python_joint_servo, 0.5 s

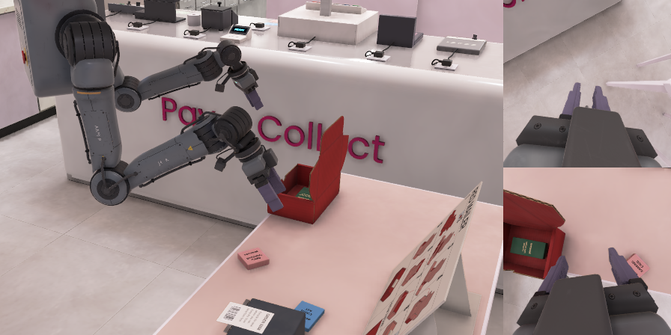R joints -2 5 27 124 36 -94 -30, 401 -508 111, 44 -26 -86, -51 -86 0, 79. L joints 27 0 -25 92 16 -91 8, 625 104 121, 47 -1 -88, -1 -100 0, 26. Torso joints 463. Base. Camera -187 -1657 795, 37 82 -43, 91 -41 1
right.servo_j([-0.042, 0.083, 0.473, 2.167, 0.629, -1.648, -0.525])
right.gripper.move(0.079)
left.servo_j([0.478, 0.006, -0.431, 1.608, 0.282, -1.592, 0.138])
left.gripper.move(0.026)
torso.move(0.463)
base.move(0.000, 0.000, 0.000)

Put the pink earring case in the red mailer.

right.servo_j([-0.247, 0.339, 0.365, 2.191, 0.766, -1.663, -0.043])
left.servo_j([0.477, 0.007, -0.431, 1.607, 0.282, -1.590, 0.138])
torso.move(0.464)
